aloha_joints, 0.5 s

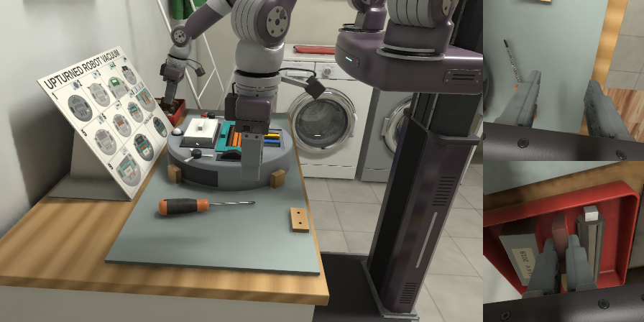R joints 3 80 9 38 1 38 -1, 674 -221 72, 26 -1 -97, 5 100 0, 13. L joints 37 27 36 86 1 31 -44, 381 432 172, 1 0 -100, 10 99 0, 52. Torso joints 804. Base. Camera 389 937 436, 2 -89 -46, -100 -4 3
[0.653, 0.473, 0.623, 1.504, 0.012, 0.536, -0.764, 0.55, 0.055, 1.398, 0.156, 0.656, 0.009, 0.664, -0.013, 0.14, 0.804, 0.000, 0.000, 0.000]

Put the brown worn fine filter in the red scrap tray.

[0.652, 0.474, 0.623, 1.503, 0.011, 0.535, -0.763, 0.55, 0.054, 1.448, 0.144, 0.622, 0.006, 0.657, -0.010, 0.00, 0.804, 0.000, 0.000, 0.000]
